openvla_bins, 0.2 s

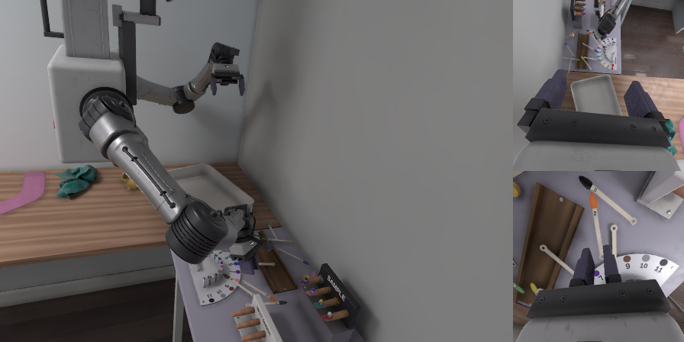R -18 303 1060, 21 95 23, -52 31 -79, 18. L -103 -299 1251, 17 91 -39, -95 5 -31, 94. Base. Camera 1614, 14 -88 -45

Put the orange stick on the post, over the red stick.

128 129 128 129 129 129 49 128 128 128 128 128 128 255 128 128 128
